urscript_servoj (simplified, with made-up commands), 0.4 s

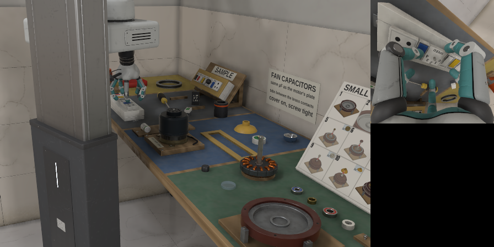R joints -44 51 125 1 -9 -1, 358 290 74, 16 15 -98, 70 68 21, 81, tips 0 -41 142, 50 -16 146, 30 42 146, -31 42 146, -50 -16 147. Torso joints 861. Base. Camera -742 -1060 544, 69 64 -32, 68 -73 2
servoj([-0.7715, 0.8904, 2.1888, 0.0189, -0.1537, -0.0160])
rq_move(125)
set_thumb([0.000, -0.041, 0.142])
set_index([0.050, -0.016, 0.146])
set_middle([0.030, 0.042, 0.146])
set_ring([-0.031, 0.042, 0.146])
set_little([-0.050, -0.016, 0.147])
set_torso([0.861])
set_base([0.000, 0.000, 0.0000])

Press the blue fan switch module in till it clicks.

servoj([-0.7742, 0.9154, 2.1950, 0.0141, -0.2304, -0.0060])
rq_move(95)
set_thumb([0.000, -0.069, 0.149])
set_middle([0.031, 0.042, 0.146])
set_ring([-0.031, 0.042, 0.147])
set_little([-0.049, -0.016, 0.147])
set_torso([0.860])
set_base([0.000, 0.000, 0.0002])
